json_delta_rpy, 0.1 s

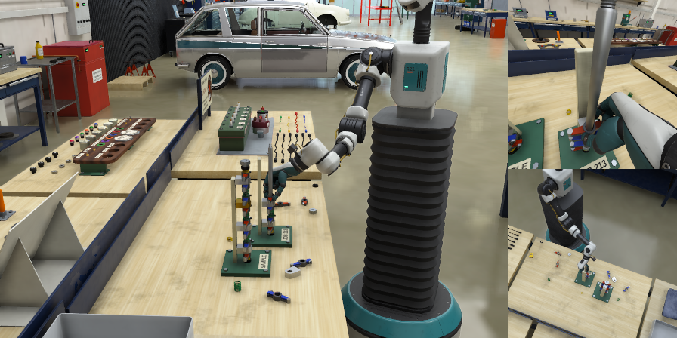R 625 -384 902, 48 -15 -86, -30 -95 0, 12, tips 17 27 125, 16 62 125, 6 45 63, -10 42 56, -22 42 51. Base. Camera 2194 287 1587, -86 -40 -32, -42 91 -1

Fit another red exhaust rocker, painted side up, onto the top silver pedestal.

{"arm": {"grip": 0.13, "thumb": {"thumb_x": -0.1, "thumb_y": -3.2, "thumb_z": 0.1}, "index": {"index_x": -0.1, "index_y": 2.1, "index_z": -0.9}}}
